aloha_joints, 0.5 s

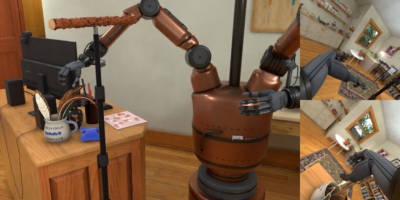R joints 64 21 4 95 -83 -22 52, 398 -654 288, 32 -17 -93, 84 -40 37, 37, tips 13 15 104, 18 64 105, 3 65 105, -10 65 102. L joints 4 40 -14 100 -79 -63 119, 576 96 351, 1 -99 -11, -100 -1 2, 81, tips 13 10 103, 18 -89 104, 3 -89 105, -11 -90 102. Torso joints 173. Camera 1413 154 598, -88 -37 -30, -38 92 -1
[0.063, 0.697, -0.240, 1.753, -1.383, -1.106, 2.073, 1.00, 0.013, 0.010, 0.103, 0.018, -0.089, 0.104, 0.003, -0.089, 0.105, -0.011, -0.090, 0.102, 1.114, 0.369, 0.076, 1.663, -1.453, -0.392, 0.903, 0.46, 0.013, 0.015, 0.104, 0.018, 0.064, 0.105, 0.003, 0.065, 0.105, -0.010, 0.065, 0.102, 0.173]

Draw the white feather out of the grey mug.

[0.064, 0.697, -0.240, 1.753, -1.384, -1.107, 2.073, 1.00, 0.013, 0.010, 0.103, 0.018, -0.089, 0.104, 0.003, -0.089, 0.105, -0.011, -0.090, 0.102, 0.972, 0.504, 0.047, 1.481, -1.521, -0.046, 0.739, 0.47, 0.013, 0.014, 0.104, 0.018, 0.064, 0.105, 0.003, 0.065, 0.105, -0.010, 0.065, 0.102, 0.173]
